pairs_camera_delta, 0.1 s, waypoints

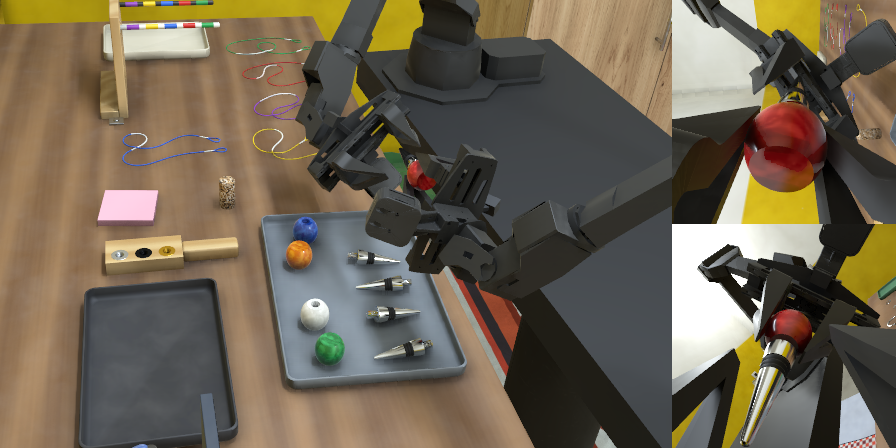R 74 -77 994, 50 33 -80, -70 70 -14, 54. L 92 -63 966, -34 -56 76, -36 82 44, 30. Camera 694, 6 -81 -58

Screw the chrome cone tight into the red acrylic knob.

R: position x=-1 y=+0 z=+0 rotation rx=-18.5 ry=-12.4 rz=+29.7 | L: position x=+0 y=+0 z=-1 rotation rx=+12.7 ry=+20.6 rz=-28.0 grip=-3
